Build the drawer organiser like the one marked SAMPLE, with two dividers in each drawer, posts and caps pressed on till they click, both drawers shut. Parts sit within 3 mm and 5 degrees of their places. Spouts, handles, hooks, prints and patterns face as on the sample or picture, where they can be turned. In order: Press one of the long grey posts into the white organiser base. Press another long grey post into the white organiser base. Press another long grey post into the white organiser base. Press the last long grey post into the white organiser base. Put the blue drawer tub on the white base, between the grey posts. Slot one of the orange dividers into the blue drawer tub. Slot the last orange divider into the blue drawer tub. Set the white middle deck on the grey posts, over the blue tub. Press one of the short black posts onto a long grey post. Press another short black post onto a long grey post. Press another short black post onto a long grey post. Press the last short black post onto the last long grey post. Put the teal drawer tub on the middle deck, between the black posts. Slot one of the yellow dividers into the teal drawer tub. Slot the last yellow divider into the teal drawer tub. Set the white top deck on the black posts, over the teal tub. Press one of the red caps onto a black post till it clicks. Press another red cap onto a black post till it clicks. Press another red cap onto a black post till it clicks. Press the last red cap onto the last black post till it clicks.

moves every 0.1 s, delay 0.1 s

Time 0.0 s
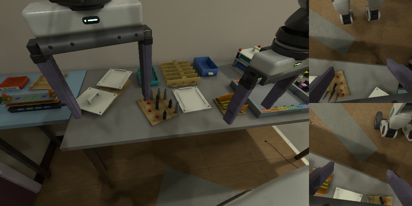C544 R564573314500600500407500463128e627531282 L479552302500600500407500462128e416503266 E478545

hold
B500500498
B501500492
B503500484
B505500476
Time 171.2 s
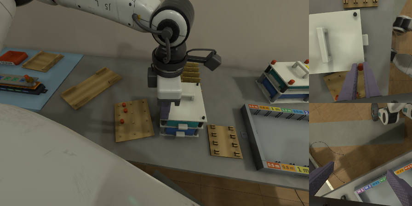C551 R624571236500600500431500573128e621529166 L508592311500600500498500400014e436511329 E529552

hold
L500497501
L500493501
L500491501
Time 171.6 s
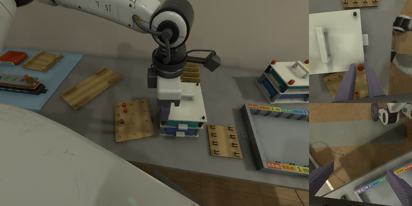C551 R624571236500600500431500573128e621529166 L507592312500600500498500400022e436511329 E529552

L500492500
L500495500
hold
hold
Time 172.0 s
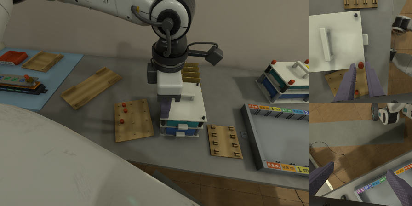C551 R624571236500600500431500573128e621529166 L507589312500600500498500400022e435510329 E529552

L501500500500500500478
hold
hold
hold
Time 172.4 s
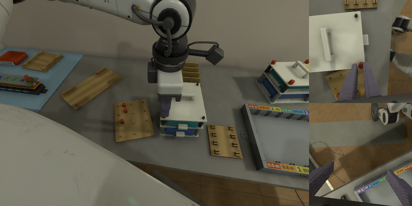C551 R624571236500600500431500573128e621529166 L508588312500600500499500400003e435510329 E529552

hold
L500502500
L500504500
L500505500
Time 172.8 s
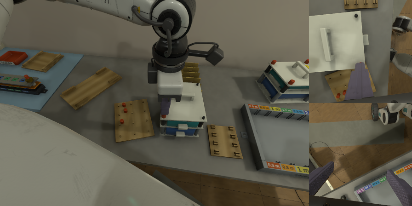C551 R624571236500600500431500573128e621529166 L508589312500600500499500400000e435510329 E529552

L500506500
L499508500
L499511499
L499515500
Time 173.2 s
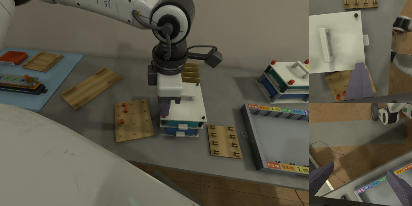C551 R624571236500600500431500573128e621529166 L508590312500600501499501400000e436511330 E529552

L499518500
hold
hold
L498508500
L498499500499500501527e497496499
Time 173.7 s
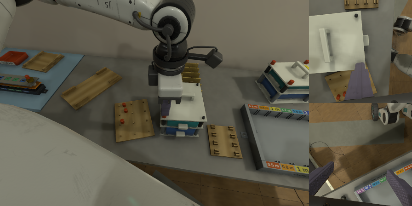C551 R624571236500600500431500573128e621529166 L508590312500600501499501400000e436511330 E529552

L497491500e497492497
L494483501
L481482505
L465485510
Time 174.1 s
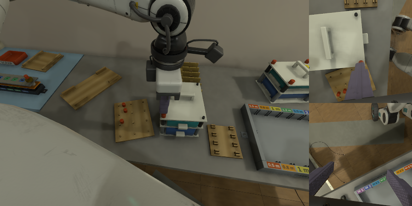C551 R624571236500600500431500573128e621529166 L506586312500600500498500400006e434508328 E529552

L452491513
L446498514
L447511514
L451524513e452524478
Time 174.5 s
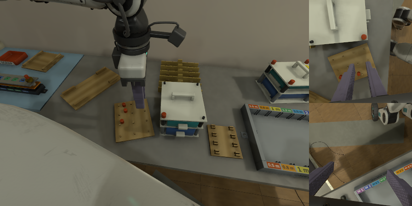C551 R624571236500600500431500573128e621529166 L487582317500600500499500400027e412512323 E529552

L463536510e465522482
L476544506
L487543504
L494535502500500500500
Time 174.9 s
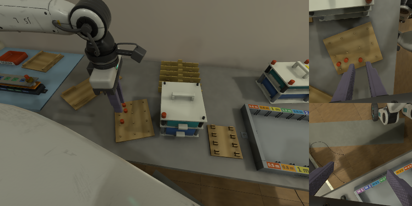C551 R624571236500600500431500573128e621529166 L471594322500600500499500400027e396523315 E529552

L498524501
L499515500
L500508499
hold
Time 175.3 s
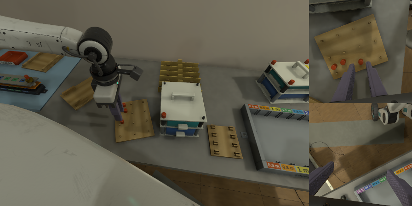C551 R624571236500600500431500573128e621529165 L469609322500600500498500400027e395527315 E529552

hold
hold
L501505500
L501511500
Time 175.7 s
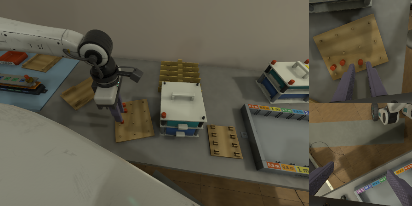C551 R624571236500600500431500573128e621529166 L469610322500600500498500400027e395527315 E529552

L501515500
L500517500
L500514500
L500509500
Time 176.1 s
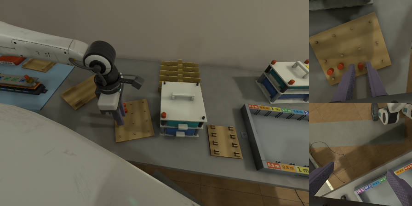C551 R624571236500600500431500573128e621529166 L469617322500600500499500400027e396529316 E529552

L500504500
hold
hold
L500500500500500500473
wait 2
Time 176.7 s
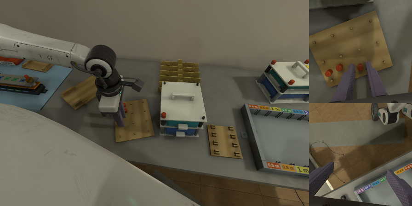C551 R624571236500600500431500573128e621529166 L469618322500600500498500400027e397530317 E529552

hold
hold
hold
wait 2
L500492500
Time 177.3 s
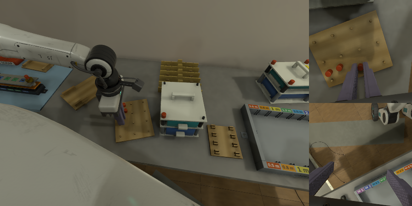C551 R624571236500600500431500573128e621529166 L469618322500600500498500400014e397530317 E529552

L501482500e498492498
L502469500e498487497
L504458499500499501500
L509450498500498501500
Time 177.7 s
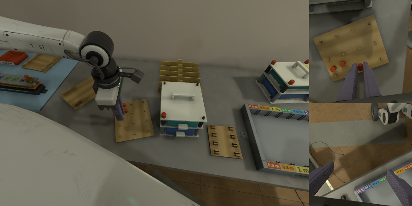C551 R624571236500600500431500573128e621529166 L469608322500600500499500400014e396527316 E529552

L515446497499498500500
L524448496499496500500
L533454495500494500500e533469514
L543464493500493500500
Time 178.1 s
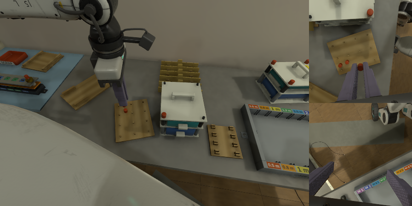C551 R624571236500600500431500573128e621529166 L478585320500600500504500400014e401518318 E529552

L550473491500492500500
L554484490500491500500
L557492491500491499500
L558498490500491499500e558486506
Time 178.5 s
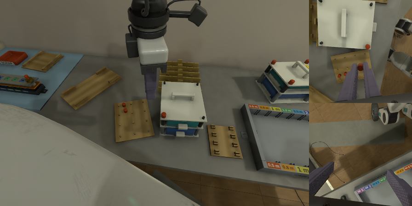C551 R624571236500600500431500573128e621529166 L500574316499600500517501401014e423506325 E529552

L557501490500491499500e557488501
L555504491500491499500
L552506492500491499500
L543507494500493499500
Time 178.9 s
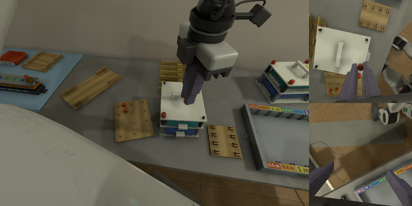C551 R624571236500600500431500573128e621529166 L525575312499600500530500405014e449501326 E529552

L533509495501495498500
L520510498501497498500
L509510500
L503507500500499500500
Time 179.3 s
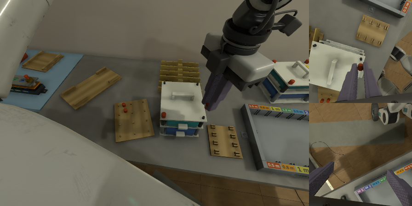C551 R624571236500600500431500573128e621529166 L538578310500600500537501407014e464502324 E529552

hold
hold
hold
L500508501
L500516500
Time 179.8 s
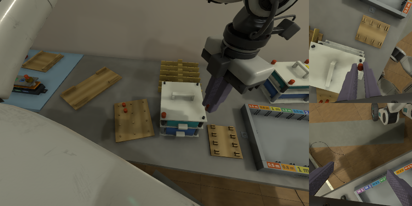C551 R624571236500600500431500573128e621529166 L538580309500600501537501407014e465503324 E529552

L500519499
L500518499
L500515500
L500511500
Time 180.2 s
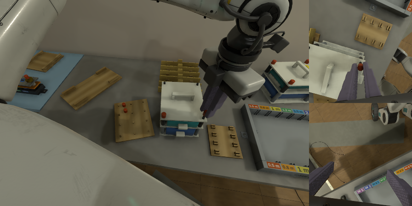C551 R624571236500600500431500573128e621529166 L538587309500600501537501407014e466506325 E529552

L500509500
L500507500
L500504500
hold
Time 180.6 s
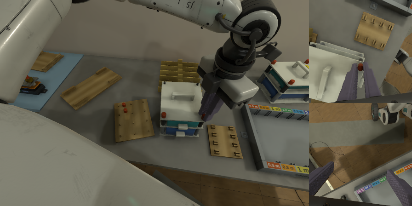C551 R624571236500600500431500573128e621529166 L538591309500600501537501407014e467508325 E529552

hold
L499502500499500500510
L499502500499500500508
L500502500500500500500
hold
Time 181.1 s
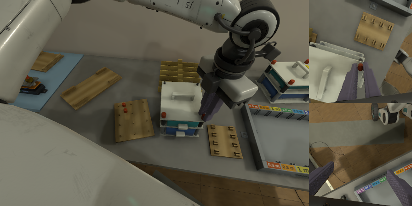C551 R624571236500600500431500573128e621529166 L538591309500600500537500407017e466508326 E529552

L500498500
L500494500
L500491500
L500492500
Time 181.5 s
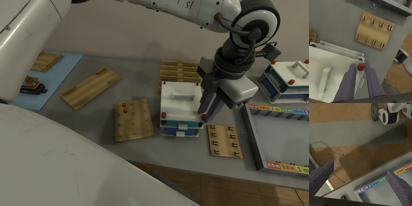C551 R624571236500600500431500573128e621529166 L538591309500600500537500407022e466508325 E529552

L500495501e499494498
hold
hold
L500500499
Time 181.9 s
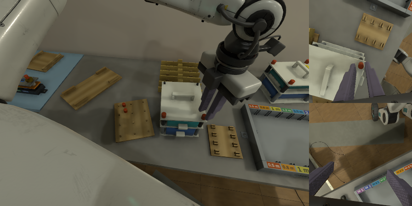C551 R624571236500600500431500573128e621529166 L538588310500600500537500407022e466506325 E529552

L500500499500500500478
hold
hold
hold
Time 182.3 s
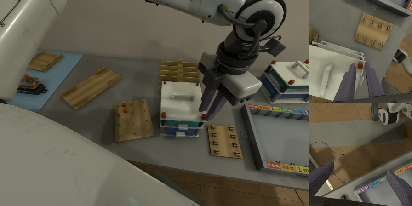C551 R624571236500600500431500573128e621529166 L538588309500600500537500407022e466506325 E529552

hold
hold
L500501500
L500503500
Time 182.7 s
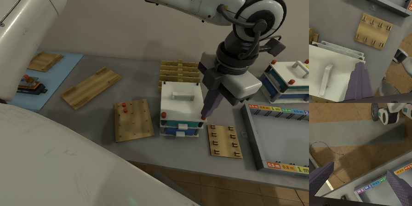C551 R624571236500600500431500573128e621529166 L538588309500600500537500407000e466506325 E529552

L500505500
L500506500
L500507500
L500510500
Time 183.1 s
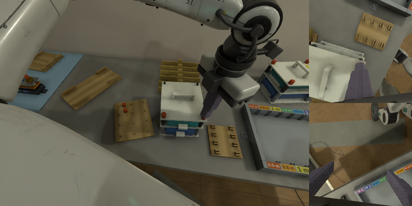C551 R624571236500600500431500573128e621529166 L538590309500600500537500407000e466507325 E529552

L500513500
L499517500
L499519500
hold
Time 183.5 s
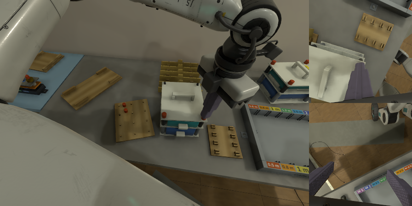C551 R624571236500600500431500573128e621529166 L539590310501600501537501407000e467507326 E529552

hold
L499509500
L498499501499500501527
L497491501
L493484503500497500500
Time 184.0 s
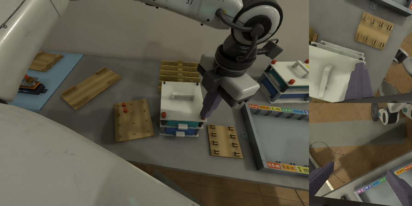C551 R624571236500600500431500573128e621529165 L538589310500600500538500407000e466507325 E529552

L479483507500492500500
L465487513500486500500
L453491518500482500500
L447494520500480500500e444494501
